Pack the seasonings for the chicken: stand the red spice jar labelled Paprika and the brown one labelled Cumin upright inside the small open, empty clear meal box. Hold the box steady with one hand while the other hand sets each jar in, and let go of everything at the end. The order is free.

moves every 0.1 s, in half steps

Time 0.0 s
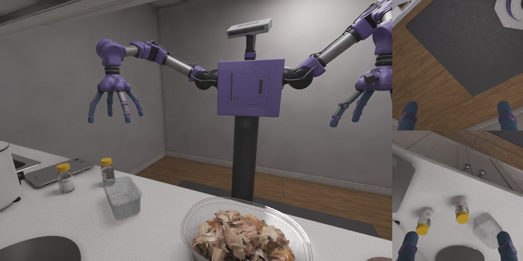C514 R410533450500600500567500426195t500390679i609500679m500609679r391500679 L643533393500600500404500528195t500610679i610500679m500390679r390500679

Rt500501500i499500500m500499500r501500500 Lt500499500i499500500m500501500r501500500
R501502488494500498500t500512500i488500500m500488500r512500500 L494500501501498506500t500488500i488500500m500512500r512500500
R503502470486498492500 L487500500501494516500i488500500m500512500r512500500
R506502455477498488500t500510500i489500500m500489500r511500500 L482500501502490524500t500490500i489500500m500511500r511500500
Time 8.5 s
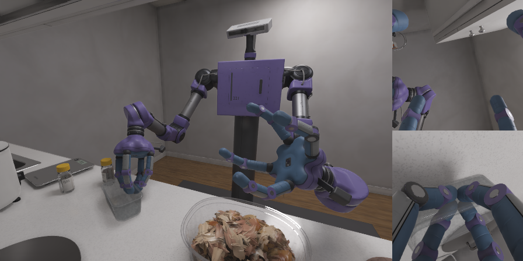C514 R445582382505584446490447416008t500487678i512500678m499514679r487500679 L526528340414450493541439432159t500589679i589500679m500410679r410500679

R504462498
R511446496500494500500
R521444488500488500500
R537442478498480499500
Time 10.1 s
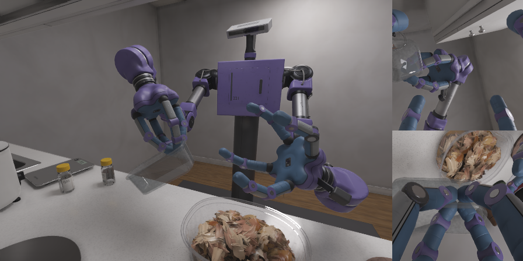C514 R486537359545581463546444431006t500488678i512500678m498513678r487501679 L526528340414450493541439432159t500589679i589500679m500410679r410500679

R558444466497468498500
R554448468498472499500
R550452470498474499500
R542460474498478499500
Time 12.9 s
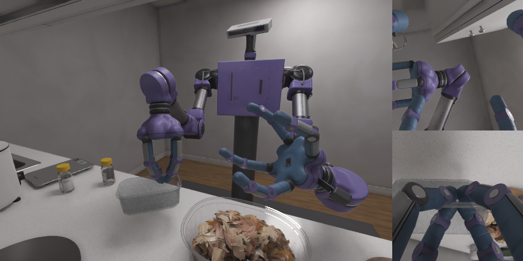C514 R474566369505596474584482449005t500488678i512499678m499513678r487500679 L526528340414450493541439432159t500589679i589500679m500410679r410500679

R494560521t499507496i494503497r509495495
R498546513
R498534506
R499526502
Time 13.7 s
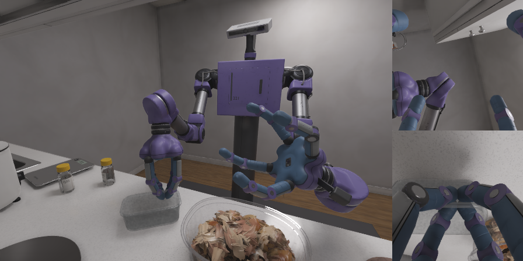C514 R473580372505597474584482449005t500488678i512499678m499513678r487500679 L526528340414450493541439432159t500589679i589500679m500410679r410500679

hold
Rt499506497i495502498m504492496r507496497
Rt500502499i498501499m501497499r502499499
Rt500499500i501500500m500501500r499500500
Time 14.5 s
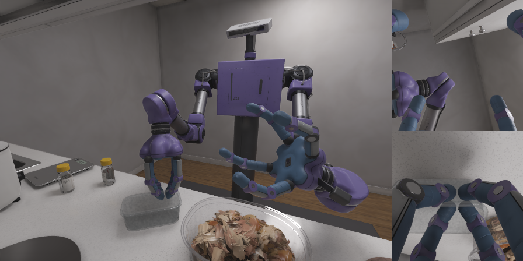C514 R473579372505596474584482449018t500481678i518499678m499519678r481500678 L526528340414450493541439432159t500589679i589500679m500410679r410500679

Rt500490501i512501501m501510501r490500501
Ri504500501
hold
Rt500499500i501500500m500502500r499500500
R490504497502496491500
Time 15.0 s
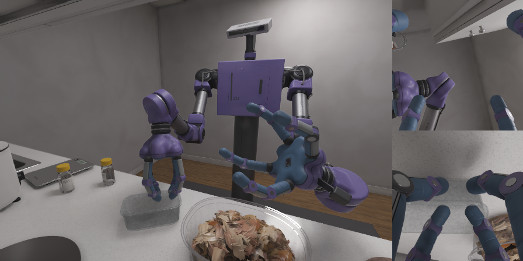C514 R473579372505596474584482449039t500470679i529500679m500529679r471500679 L526528340414450493541439432159t500589679i589500679m500410679r410500679

R476506492502494481500
R463508490502492471500i501500500
R460508490502490467500
R462506491503492470500
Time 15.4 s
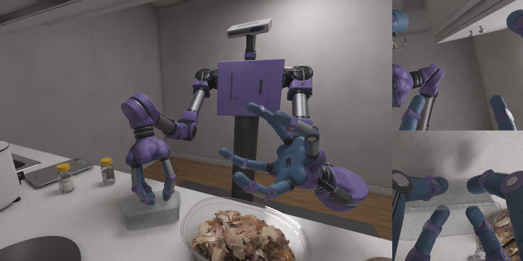C514 R467581370524594477583468454041t500470679i530500679m500530678r470500679 L526528341414450493541439432159t500589679i589500679m500410679r410500679

R466506492501494476500t500504500i496500500m500497500r503500500
R475506494502494481500t500503499i496500499m500496499r505500498
R481504496501496486500t500503500i497500500m500497500r503500500
R490502497499498492500t500502499i497500499m500497499r504500499
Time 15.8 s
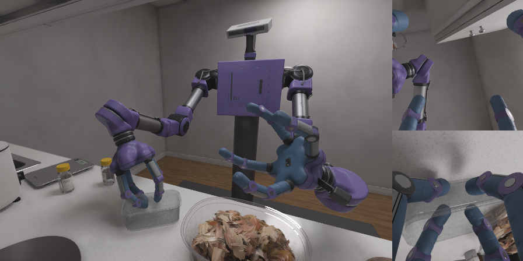C514 R462582369539590480579456457035t500473678i527500678m500527678r473500678 L526528340414450493541439432159t500589679i589500679m500410679r410500679

Rt500499501i501500501m500501501r499500501
Rt500502499i496500499m500497499r504500499
Rt500503501i497500501m500497501r503500501
Rt500504500i496500500r504500500
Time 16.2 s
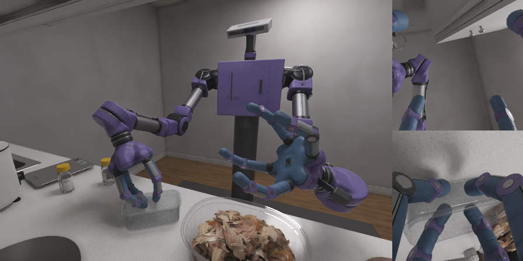C514 R462582369540589479578455457031t500475678i525500678m500525678r476500678 L526528340414450493541439432159t500589679i589500679m500410679r410500679

Rt500504501i496500501m500497501r504500501
Rt500505500i495500500m500495500r505500500
Rt500505500i495500500m500495500r505500500
Rt500505500i494500500m500494500r506500500
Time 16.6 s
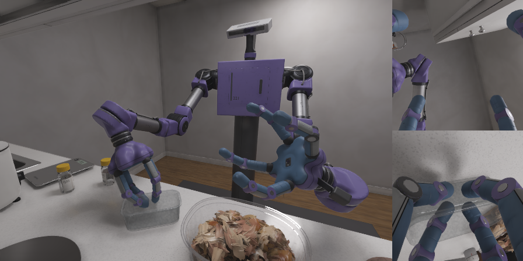C514 R462582369540589479578455457021t500480679i520500679m500521679r480500679 L526528340414450493541439432159t500589679i589500679m500410679r410500679

Rt500505500i494500500m500494500r506500500
Rt500505500i494500500m500494500r506500500
Rt500506499i494500499m500494499r506500499
Rt500500499i494500499m500499499r506500499
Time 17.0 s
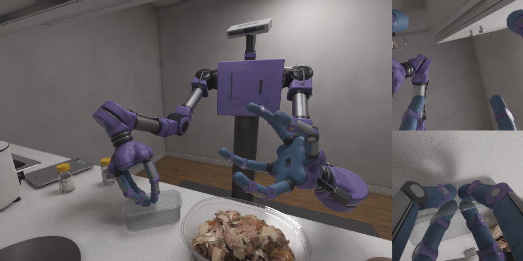C514 R462582369540589479578455457011t500485680i514500679m500516680r486501680 L526528340414450493541439432159t500589679i589500679m500410679r410500679

Rt500502499i498500499m500497499r502499499
Rt500505498i494500497m500493497r506499497
Rt500508496i491500494m500488494r510499494
Rt500509496i489500494m500487493r512499493
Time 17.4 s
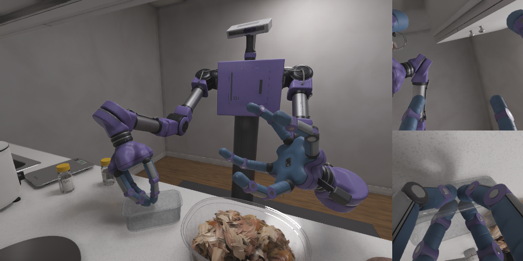C514 R462582369540589479578455457009t500486679i512500679m500514679r487501679 L526528340414450493541439432159t500589679i589500679m500410679r410500679

Rt500508496m501489494
Ri490501494
hold
hold
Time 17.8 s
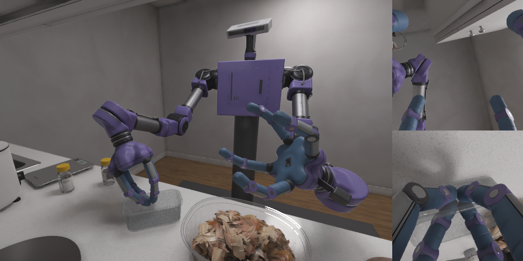C514 R462582369540589479578455457007t500487679i512500679m500514679r488501679 L526528340414450493541439432159t500589679i589500679m500410679r410500679

R500480500
R503458500
R509438494
R517430490501502498500
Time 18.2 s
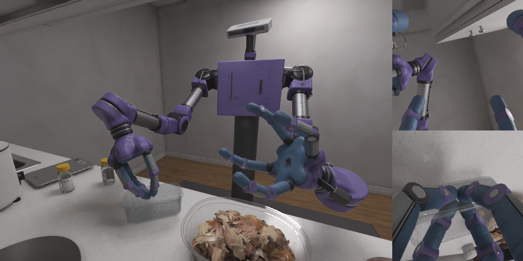C514 R463575368540589479578455457007t500487679i512500678m500514679r488501679 L526528341414450493541439432159t500589679i589500679m500410679r410500679

R525422484501502496500
R530420480501502496500
R536420475501504496500
R542422471501506496500
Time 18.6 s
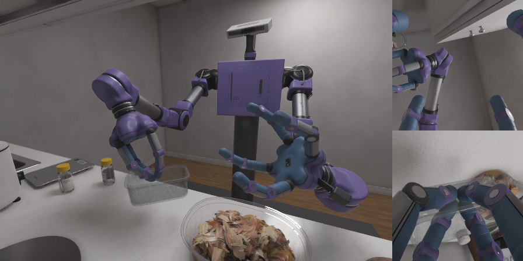C514 R469558364541588478576453455007t500487679i512500678m500514679r488501679 L526528340414450493541439432159t500589679i589500679m500410679r410500679

R546426469502506497500
R550430467500506497500
R552432467500506497500
R553434470500506497500
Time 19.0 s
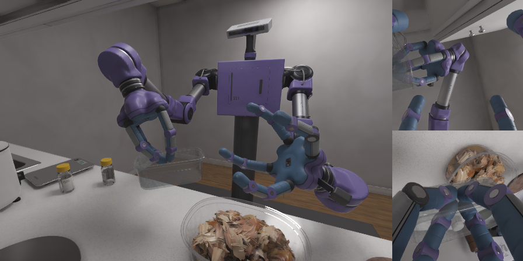C514 R479542357542588477573452451007t500487679i512500678m500514679r488501679 L526528340414450493541439432159t500589679i589500679m500410679r410500679

R557434470500504497500
R559438472500504497500
R560442477500502497500
R559448482501500496500
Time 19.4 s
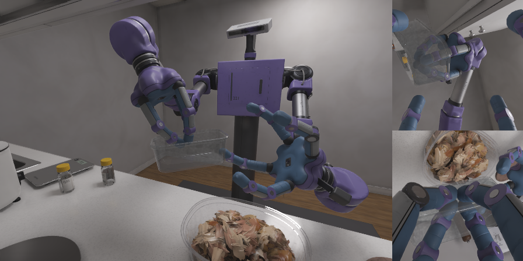C514 R492529351543587476570451449007t500487679i512500678m500514679r488501679 L526528340414450493541439432159t500589679i589500679m500410679r410500679

R552456487
R542464491500500497500
R534472495i491501495r512498494
R524478495498498499500
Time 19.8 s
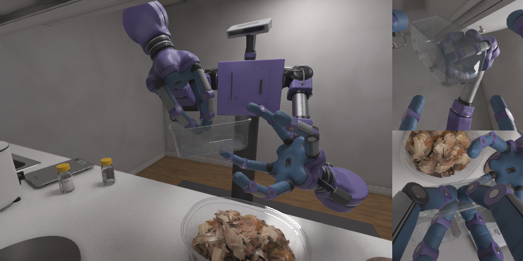C514 R501521349545586476570450449007t500487679i512500678m500514679r488501679 L526528340414450493541439432159t500589679i589500679m500410679r410500679

R514488498
hold
hold
hold
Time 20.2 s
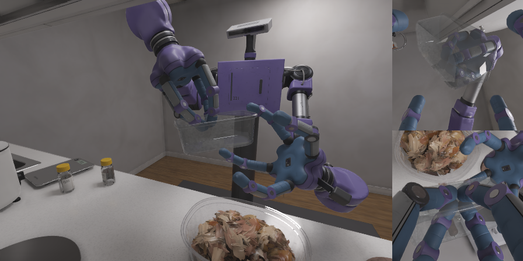C514 R503520348545586476570449449007t500487679i512500679m500514679r488501679 L526528340414450493541439432159t500589679i589500679m500410679r410500679

R511502498500504500500 L490510497
R523504500500508500500 L479518494
R528506499502510501500 L478516493
R526504499502510501500m501490495r512497493 L484512495t500494500i496500500m500504500r504500500
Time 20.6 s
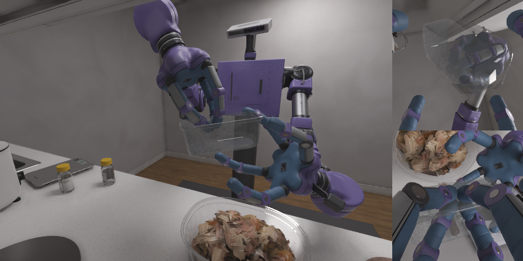C514 R507520348544586475568450446007t500487679i512500679m500514679r488501679 L523530340414450493541439432159t500589679i589500679m500410679r410500679

R526504499502508501500 L485510496
R521504498502506501500 L488510496i495500500m500505500r505500500
R513502500 L492506497i496500500m500504500r504500500
R504500501
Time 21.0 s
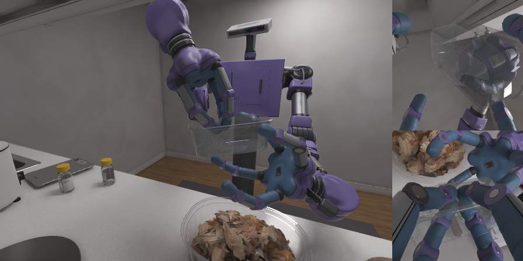C514 R511521348542587474565451442007t500487679i512500679m500514679r488500679 L521532339414450493541439432149t500584679i585500679m500415679r415500679

Lt500499500
Li495500500m500505500r505500500
Lt500498500
Lt500490500i488500500m500512500r512500500
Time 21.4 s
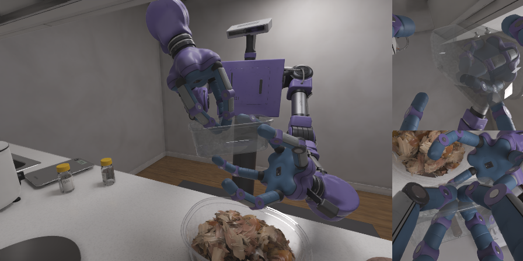C514 R511521348542587474565451442007t500487679i512500679m500514679r488500679 L521532339414450493541439432142t500582679i580500679m500420679r420500679

Lt500489500i488500500m500512500r512500500
Lt500491500i488500500m500512500r512500500
Lt500495500i488500500m500512500r512500500
Lt500492500i488500500m500512500r512500500
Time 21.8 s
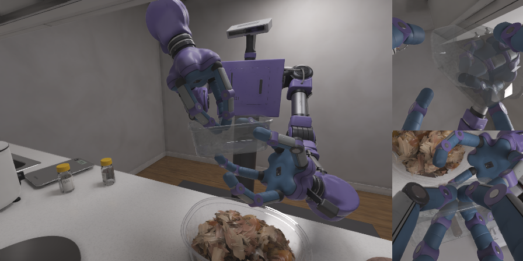C514 R511521348542587474565451442007t500487679i512500679m500514679r488500679 L521532339414450493541439432116t500571679i565500679m500435679r434500679

Lt500489500i488500500m500512500r507500500
Lt500501500i488500500m500512500r498500500
Li488500500m500512500
L499500502i488500500m500512500
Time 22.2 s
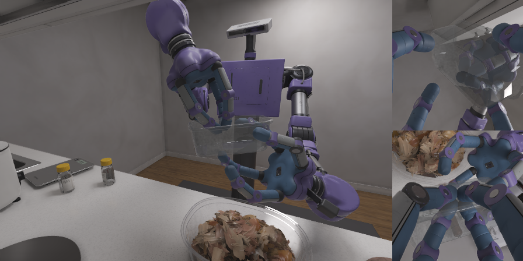C514 R511521348542587474565451442007t500487679i512499679m500513679r488500679 L521532339414450493541439432103t500570679i553500679m500447679r433499679

Li488500500m500512500
Li487500500m500512500
Li487500500m500513500
Rt500508495m502491495r512497492 Li487500500m500513500
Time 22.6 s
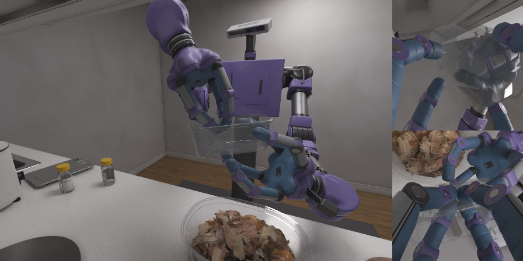C514 R511521348542587474565451442007t500487679i512499679m500513679r488500679 L521532339414450493541439432088t500571679i536500679m500463679r433499679

Li487500500m500513500
Lt500497500i497500499m500502499r504501500
Lt500492499i495500496m500505496r510501498
Lt500488498i491500494m500509494r516501497
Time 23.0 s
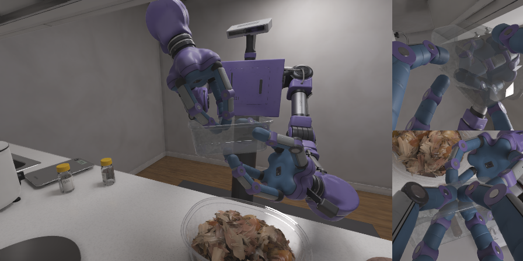C514 R511521348542587474565451442007t500487679i512499679m500513679r488500678 L521532339414450493541439432077t500568679i527500677m500472677r435499679

Lt500488498i490500495m500510495r516501497
Lm500508497r515503498
hold
Lm499502500r514506498
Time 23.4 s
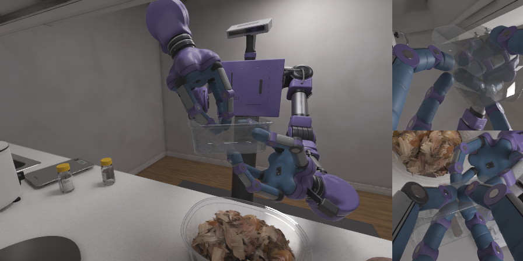C514 R511521348542587474566451442007t500487678i512499679m500513679r488500678 L521532339414450493541439432067t500566678i519500673m501480674r438496678

R503498500
hold
Rt500506497i493502496m501493496r509498495
Rt500502499i498501499m500498499r503499499 Lr514507498
Rt500499500i501500500m500501500r499500500
Rt500497500i503500500m500503500r497500500 Lm499501499r514508498
Rt500495500i505500500m501505500r495500500
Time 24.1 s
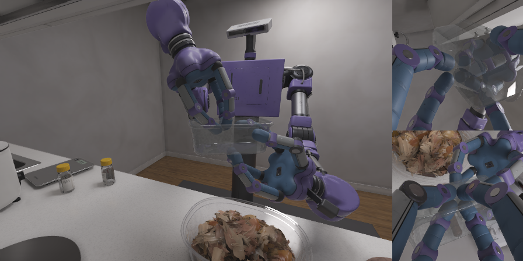C514 R511521348542587474565451442012t500484679i514498679m500515679r486500679 L521532339414450493541439432067t500566678i519500673m501480674r438497678

Rt500484499i517501499m501516499r483500499
Ri516501500m500514500r485500500
Rt500492500i511501500m500510500r489500500 Lm498501500r514510498
Ri504501501
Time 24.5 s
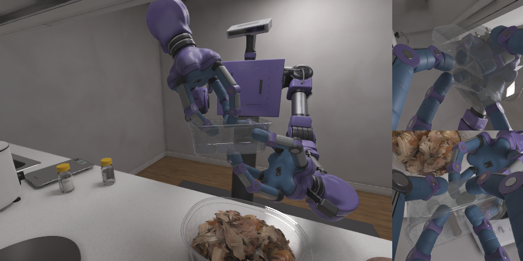C514 R511521348542587474565451442039t500470678i529499678m500529679r472500678 L521532339414450493541439432067t500566678i519500673m501480674r438497679

hold
R497496500t500494500i507500500m500507500r493500500
R492474507t500489500i511500500m500511500r489500500
R483450512500502500500
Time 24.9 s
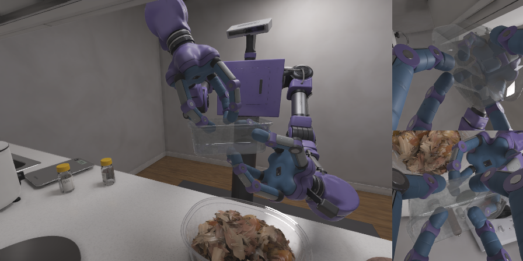C514 R510517349542587473565451442053t500463679i536500679m500536679r464500678 L521532339414450493541439432067t500566678i519500673m501480674r438497679

R461446508500502503500
R434462501501504506500
R411484496501506506500
R400502497500508507500
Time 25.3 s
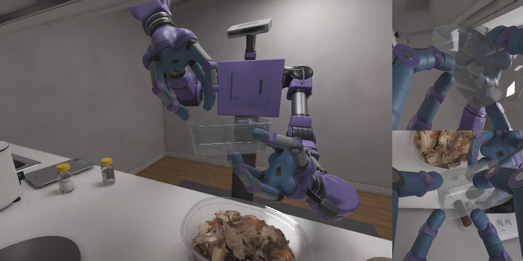C514 R495511349538588473565454440060t500460679i540500679m500540679r460500679 L521532339414450493541439432067t500566678i519500673m500480674r438497679

R395516504498508509500
R396524512498508509500
R398532519498508509500
R402534524498508509500
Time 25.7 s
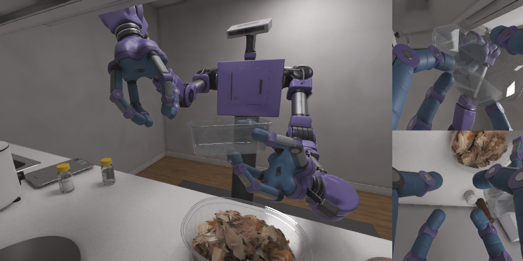C514 R473516352531590470564457437060t500460679i540500679m500540679r460500679 L521532339414450493541439432067t500566678i519500673m500480674r438497679

R404536531498508509500
R404538535498506509500
R406538539498506509500
R409538542498506509500
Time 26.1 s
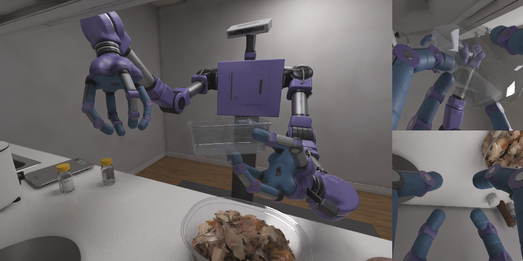C514 R452524360523591467564460434060t500460679i540500679m500540679r460500679 L521532339414450493541439432067t500566678i519500673m500480674r438497679

R411538546500506510500 Lm497501499r514510497
R411538546500506510500
R411538549498506509500
R411538549498506509500
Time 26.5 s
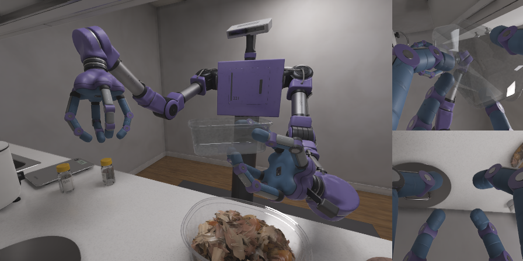C514 R432533370516592465563464432060t500460679i540500679m500540679r460500679 L521532339414450493541439432067t500566678i519500673m500480674r437497679

R411538549500506510500
R413538550500506510500
R413538553498506509500
R412538551500506507500
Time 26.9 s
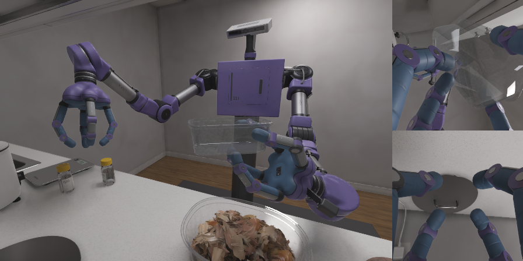C514 R413541381508593464563467429060t500460679i540500679m500540679r460500679 L521532339414450493541439432067t500566678i519500673m500480674r437497679

R412538551500506507500
R413538550498506509500
R413538553498508509500
R414536551498506509500
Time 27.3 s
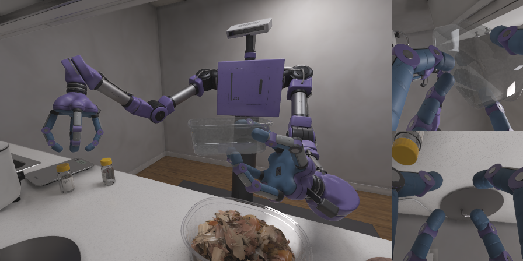C514 R394549392501593463561470427060t500460679i540500679m500540679r460500679 L521532339414450493541439432067t500566678i519500673m500480674r437497679

R422534547498506509500
R433530540498506509500
R446524532500504507500
R459516524499504504500
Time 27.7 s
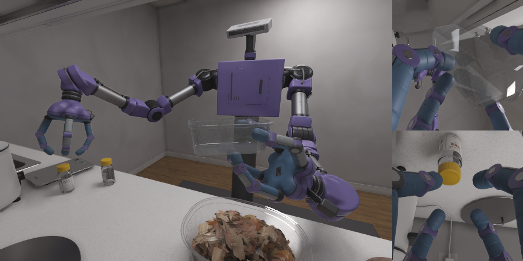C514 R381555400495593463560473425060t500460679i540500679m500540679r460500679 L521532339414450493541439432067t500566678i519500673m500480674r437497679

R478510513
hold
hold
hold
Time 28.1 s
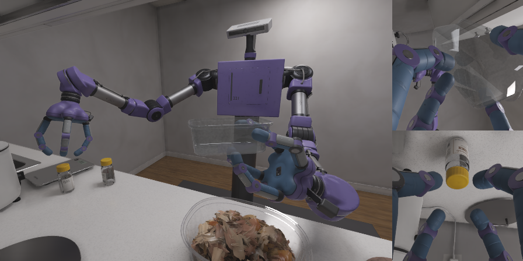C514 R379555401494593463560473424060t500460679i540500679m500540679r460500679 L521532339414450493541439432067t500566678i519500673m500480674r437497679

R501522496
R500542490
R498552486
R498546486
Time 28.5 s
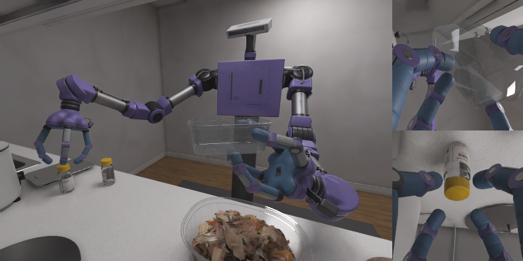C514 R378564399495593463560473424060t500460679i540500679m500540679r460500679 L521532339414450493541439432067t500566678i519500673m500480674r437497679

R498540489t500503499i495500499m500495499r504500499
R499532492t500503500i497500500m500497500r503500500
R499518494t500503499i496500499m500496499r504500499
Rt500501501i499500501m500500501r501500501
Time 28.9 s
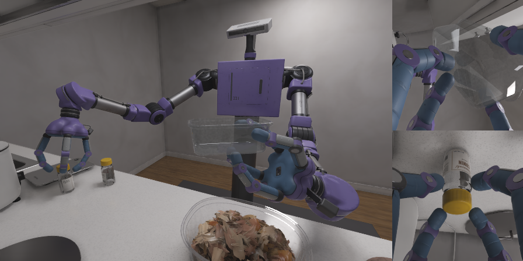C514 R378570397495593463560473424053t500463678i537500678m500536678r464500678 L521532339414450493541439432067t500566678i519500673m500480674r437497679

R500498500t500502499i496500499m500496499r503500499
Rt500503501i497500501m500496501r503500501
Rt500504500i495500500m500495500r504500500
Rm500496501r503500501
